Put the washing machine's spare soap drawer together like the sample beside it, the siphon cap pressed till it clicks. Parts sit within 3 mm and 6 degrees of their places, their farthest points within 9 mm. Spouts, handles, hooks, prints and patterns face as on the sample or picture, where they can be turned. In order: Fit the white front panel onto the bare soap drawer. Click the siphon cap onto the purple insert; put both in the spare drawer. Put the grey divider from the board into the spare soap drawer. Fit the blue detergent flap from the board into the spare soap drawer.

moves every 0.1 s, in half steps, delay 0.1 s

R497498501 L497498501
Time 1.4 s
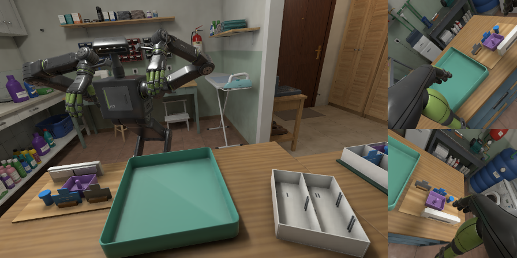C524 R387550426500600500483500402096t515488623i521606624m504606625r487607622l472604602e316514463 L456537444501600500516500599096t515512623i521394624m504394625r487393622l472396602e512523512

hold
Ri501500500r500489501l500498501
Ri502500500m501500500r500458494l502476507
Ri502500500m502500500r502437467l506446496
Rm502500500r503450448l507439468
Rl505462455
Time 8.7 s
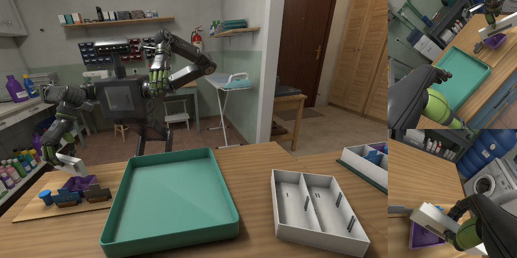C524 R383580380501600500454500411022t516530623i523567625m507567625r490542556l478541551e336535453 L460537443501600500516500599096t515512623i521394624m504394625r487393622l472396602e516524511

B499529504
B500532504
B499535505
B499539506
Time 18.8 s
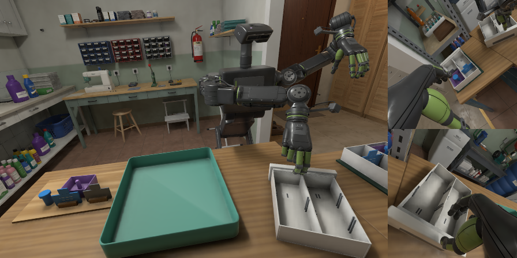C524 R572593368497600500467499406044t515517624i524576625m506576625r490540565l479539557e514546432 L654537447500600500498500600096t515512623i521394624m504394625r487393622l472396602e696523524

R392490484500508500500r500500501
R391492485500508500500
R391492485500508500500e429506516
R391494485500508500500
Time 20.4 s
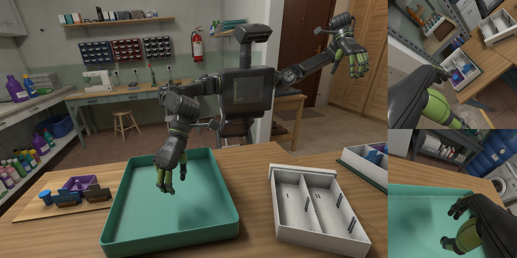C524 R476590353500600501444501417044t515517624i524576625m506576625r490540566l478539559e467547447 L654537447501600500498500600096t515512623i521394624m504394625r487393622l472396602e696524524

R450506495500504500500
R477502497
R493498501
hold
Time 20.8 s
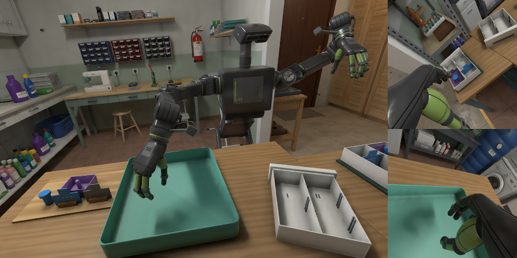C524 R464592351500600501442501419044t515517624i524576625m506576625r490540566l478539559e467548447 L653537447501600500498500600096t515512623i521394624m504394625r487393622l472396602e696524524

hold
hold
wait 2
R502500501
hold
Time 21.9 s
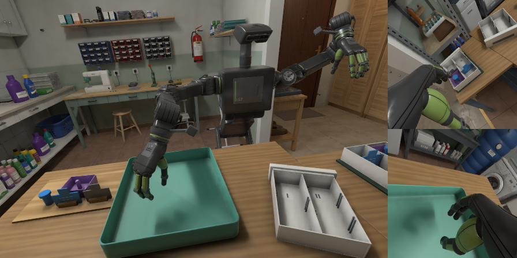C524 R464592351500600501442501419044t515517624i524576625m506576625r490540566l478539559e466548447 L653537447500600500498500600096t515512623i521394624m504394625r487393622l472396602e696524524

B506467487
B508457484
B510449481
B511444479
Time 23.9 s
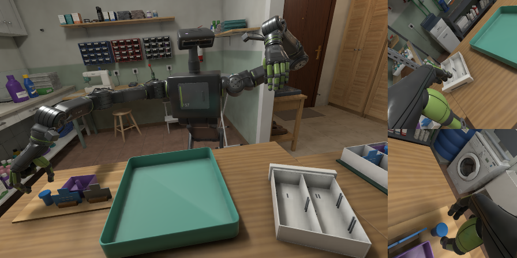C524 R364592365500600501428501431044t515517624i524576625m506576625r490540566l478539559e384548458 L568537424501600500517500599096t515512623i521394624m504394625r487393622l472396602e624524491

hold
R500508504
R500520506497502501500
R500530506
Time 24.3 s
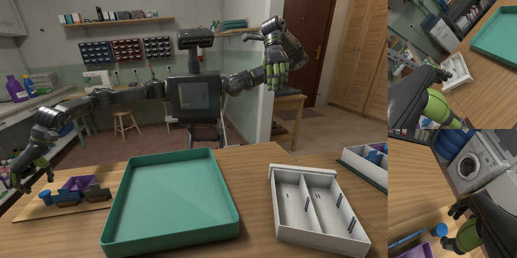C524 R364593365500600501428501431044t515517624i524576625m506576625r490540566l478539559e384549459 L568537423501600500517500599096t515512623i521394624m504394625r487393622l472396602e624524491

R500532504
R499530502
R499524502
R501512503
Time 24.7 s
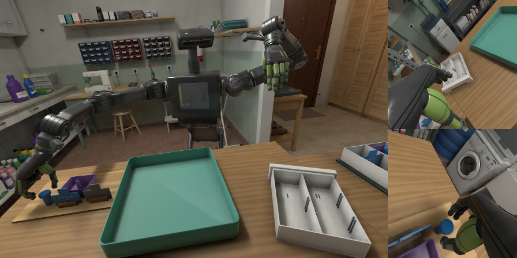C524 R364600365500600500427500432044t515517624i524576625m506576625r490540566l478539559e383552460 L568537423501600500517500599096t515512623i521394624m504394625r487393622l472396602e624524491

hold
hold
Rt500506500i500495500m500494500
Rt500512500i500489500m500488500
Rt499512500i500489500m500488500
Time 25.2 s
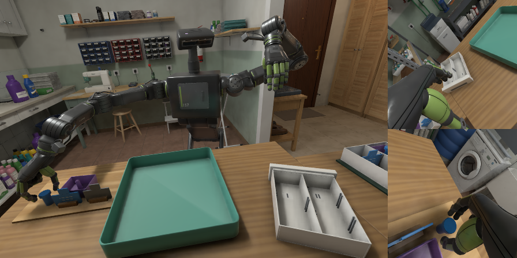C524 R364602366500600500427500432042t516518625i524575625m506575625r490540566l478539559e382553460 L568537423501600500517500599096t515512623i521394624m504394625r487393622l472396602e624524491

Rt499511500i499489500m500490500
Rt501511497i499497499m500496498r500500499l501500499
Rt503524491i498493497m499492495r500500497l501500497
R500498500t505534485i498488495m499487492
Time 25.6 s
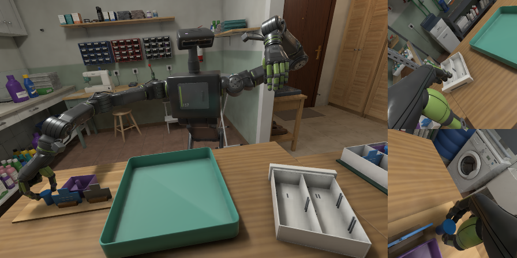C524 R364602366500600500427500432027t514524626i524567626m506566626r490540566l479539559e382552460 L568537424501600500517500599096t515512623i521394624m504394625r487393622l472396602e624524491

R500484500t504531487i498485495m499485493r500500497l501500497
R501466503t503531488i498481494m500482493r500500497
R511444509498502499500r500500497l500500498
R525430519500504500500r500500497l500500498
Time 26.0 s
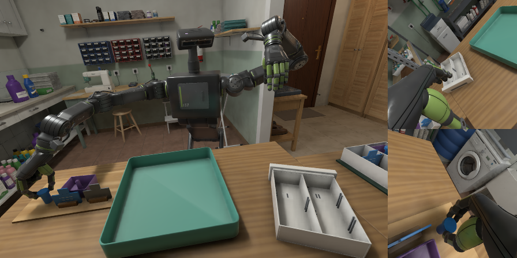C524 R364599365500600500427500432025t516528624i524569625m506568625r490540562l479539555e383551460 L568537423501600500517500599096t515512623i521394624m504394625r487393622l472396602e624524491

R543436531500506500500
R561450540500508500500i496483495r500501497l500501498
R568472545500510500500
R566492545501510498500
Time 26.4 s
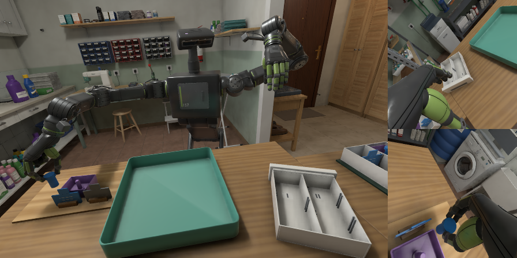C524 R373586371500600499424499435025t516527624i525568625m507567625r490540559l479540553e380546464 L568537424501600500517500599096t515512623i521394624m504394625r487393622l472396602e624524491

R547510532503508499500r499501498l500501499
R527518518
R514514508501502498500
R503504503r500502499l500501499
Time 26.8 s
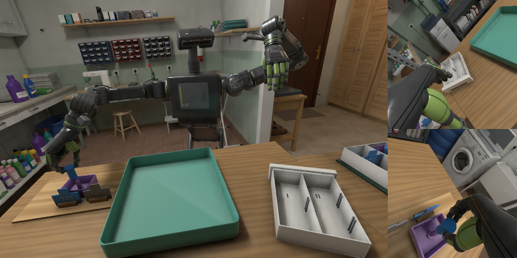C524 R384587378500600500420500439025t516527624i524568625m506567625r490541557l478541552e378545466 L568537424501600500517500599096t515512623i521394624m504394625r487393622l472396602e624524491

hold
hold
hold
R501500503497500501500
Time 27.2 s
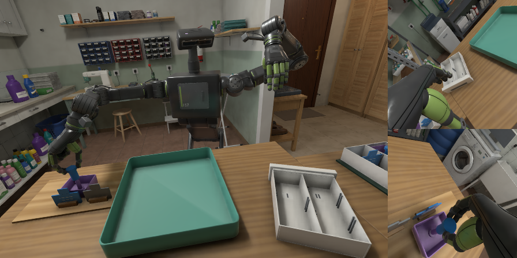C524 R384587378500600500420500440025t516527624i524568625m506567625r490543556l478542551e378546466 L568537424501600500517500599096t515512623i521394624m504394625r487393622l472396602e624524491

R502504505496500500500
R500508504
R499508502
R499510502
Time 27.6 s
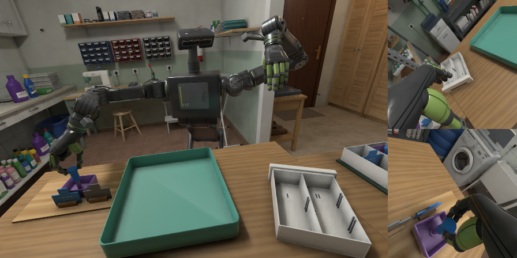C524 R385589379500600498420499440025t516527624i524568625m506567625r490543556l478542551e377546467 L568537424501600500517500599096t515512623i521394624m504394625r487393622l472396602e624524491

R499510502499500502500t501531488
R499510502
R499510502
R499508502
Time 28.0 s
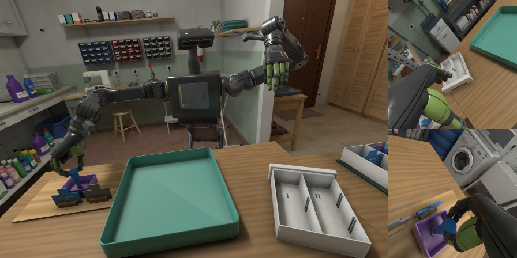C524 R385591379499600498420498440025t515527624i523568625m506567625r490543556l478542551e377547467 L568537424501600500517500599096t515512623i521394624m504394625r487393622l472396602e624524491

R499508502
R499510502
R500510500
R500508500
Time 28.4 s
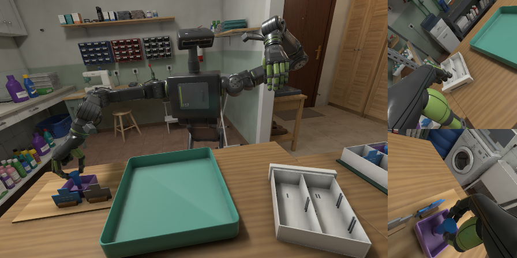C524 R385594379500600498420498440025t515527624i523568625m506567625r490543556l478542551e377548467 L568537424501600500517500599096t515512623i521394624m504394625r487393622l472396602e624524491

R501508503
R501510503
R499510502
R499508502
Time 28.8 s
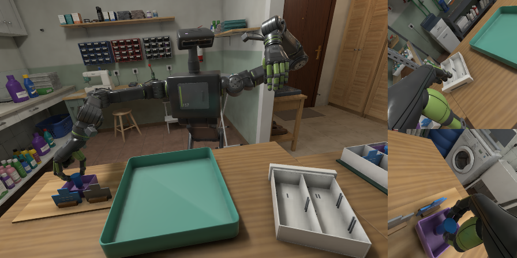C524 R385596379500600498420498440025t515527624i523568625m506567625r490543556l478542551e377549467 L568537424501600500517500599096t515512623i521394624m504394625r487393622l472396602e624524491

R499508502
R500508500
R499508502
R499510502
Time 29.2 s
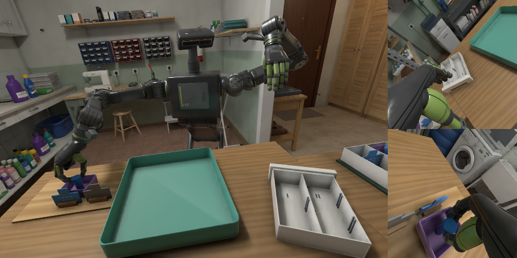C524 R385599379499600498420498440025t515527624i523568625m506567625r490543556l478542551e377550467 L568537424501600500517500599096t515512623i521394624m504394625r487393622l472396602e624524491

R499510502
R499514502
R499518502t504531488
R499522502
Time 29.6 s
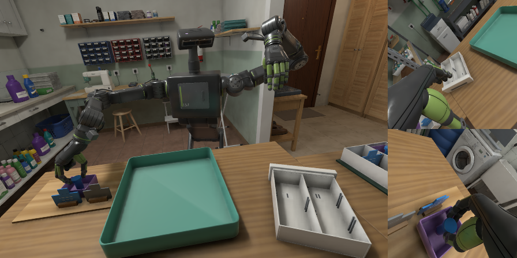C524 R385599379499600497420497440025t514527624i523568625m506567625r490543556l478542551e376551468 L568537424500600500517500599096t515512623i521394624m504394625r487393622l472396602e624524491

R499526502
R499528502
R499532502t504532487
R497502497500500500500
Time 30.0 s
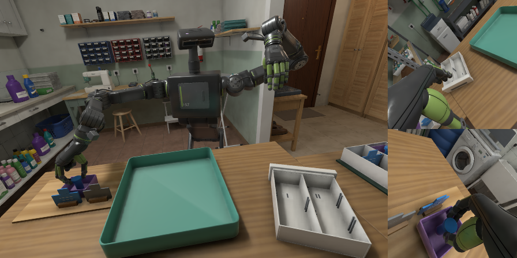C524 R385600379499600496420497440025t514528624i523568625m506567625r490543556l478542551e376551468 L568537424500600499517500599096t515512623i521394624m504394625r487393622l472396602e624524491

R498502499503500499500
hold
R499504502
hold
hold
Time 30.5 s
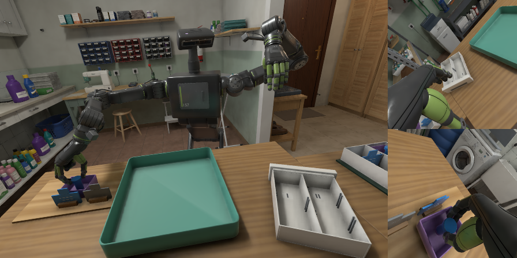C524 R385599379499600497420497440025t515527624i523568625m506567625r490543556l478542551e376551468 L568537424500600500517500599096t515512623i521394624m504394625r487393622l472396602e624524491

R499488502503500499500
R501468503
R500438500
R501416498500498500500
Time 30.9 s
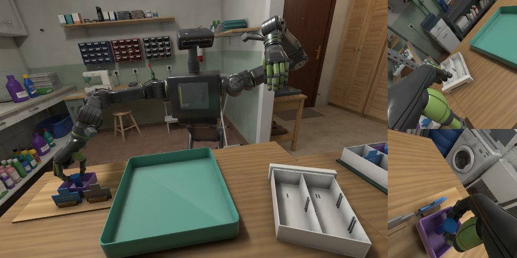C524 R385595379500600498420499440025t515527624i523568625m506567625r490543556l478542551e377550467 L567537423501600500517500599096t515512623i521394624m504394625r487393622l472396602e624524491

R511416483500492500500
R525432461500484500500
R535458437500476500500
R542480420498470499500
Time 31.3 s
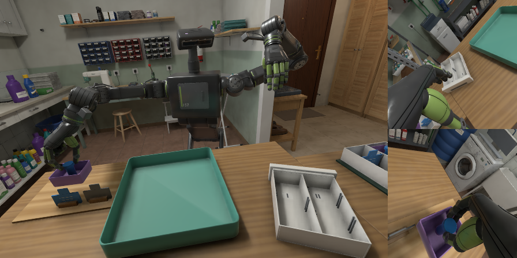C524 R388579372500600498425499433025t515527624i523568625m506567625r490543556l478542551e380543464 L568537424501600500517500599096t515512623i521394624m504394625r487393622l472396602e624524491

R545494417498468499500
R542502424500470500500
R532508444498478499500
R521510465497486501500
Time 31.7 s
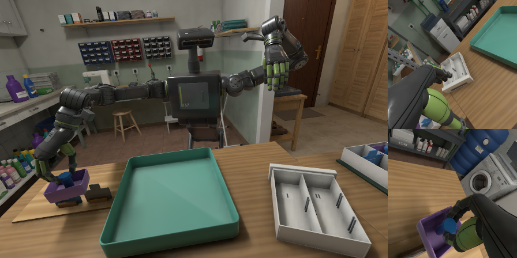C524 R398578355501600499442500418025t515527624i523568625m506567625r490543556l478542551e392542451 L568537423501600500517500599096t515512623i521394624m504394625r487393622l472396602e624524491

R508506486
hold
R497498503498500499500
hold
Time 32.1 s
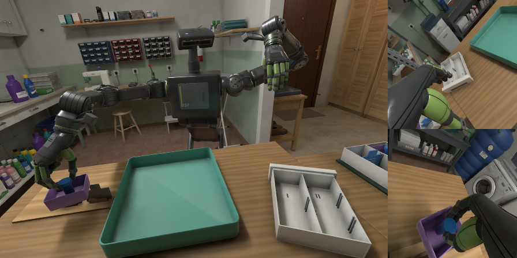C524 R400580352501600498446499416025t515527624i523568625m506567625r490543556l478542551e396543448 L568537423501600500517500599096t515512623i521394624m504394625r487393622l472396602e624524491

hold
B500500505
B500500515
B500500526
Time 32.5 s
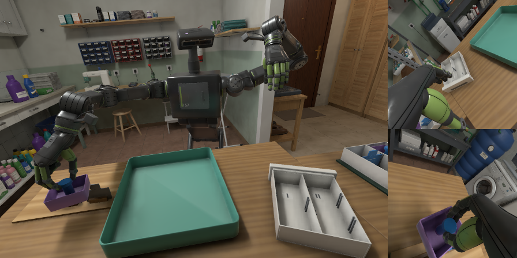C524 R401580350501600497447498415025t515527624i523568625m506567625r490543556l478542551e396543448 L569537424501600500516500599096t515512623i521394624m504394625r487393622l472396602e624524492

B500500536
B500500546
B500500554
B500499561
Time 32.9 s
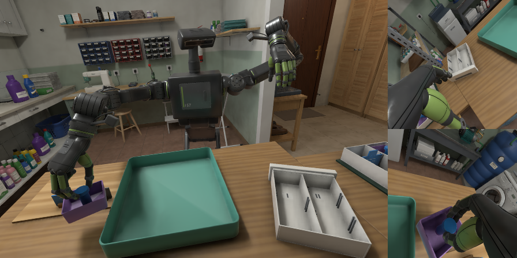C524 R422580340502600498458498409025t515527624i523568625m506567625r490543556l478542551e404543438 L579537434501600500503500600096t515512623i521394624m504394625r487393622l472396602e626524506

B500499567
B500500572
B500500575
B499500577
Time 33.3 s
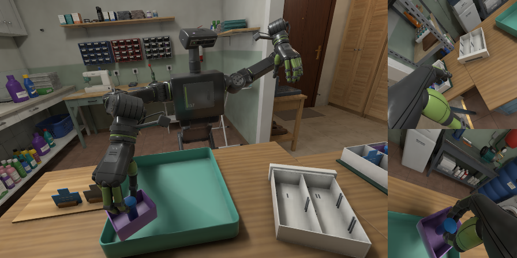C524 R460580328502600498478499403025t515527624i523568625m506567625r490543556l478542551e421543420 L593537452501600500482500598096t515512623i521394624m504394625r487393622l472396602e624524532

B499500578
B500499577
B500499574
B500500570
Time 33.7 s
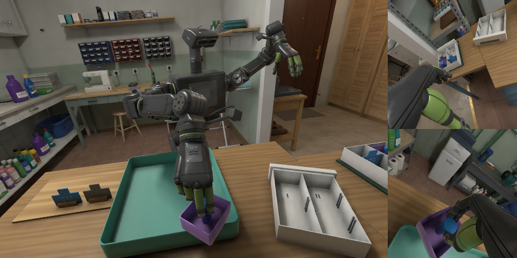C524 R505580324502600498502498400025t515527624i523568625m506567625r490543556l478542551e445543404 L605537477500600500459500591096t515512623i521394624m504394625r487393622l472396602e616524561

B500500564
B500499558
B500500550
B500500541
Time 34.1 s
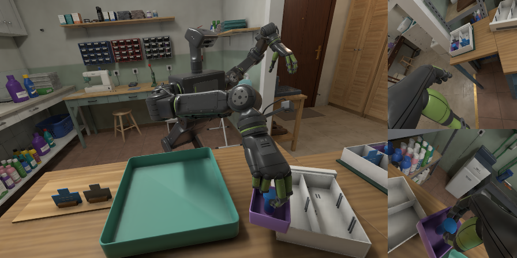C524 R541580329502600499521498402025t515527624i523568625m506567625r490543556l478542551e468543396 L610537499500600500443500582096t515512623i521394624m504394625r487393622l472396602e604524584

B500500531
B500500521
B500500511
hold
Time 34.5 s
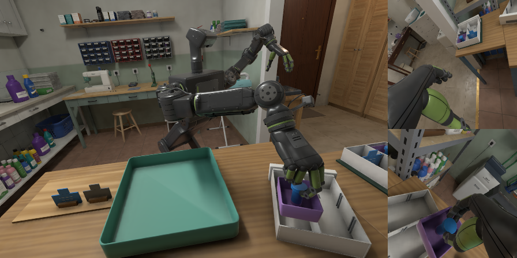C524 R556580334503600499529498404025t515527624i523568625m506567625r490543556l478542551e480543394 L611537508500600500436500577096t515512623i521394624m504394625r487393622l472396602e596524595

hold
hold
hold
R497498501
R499508502
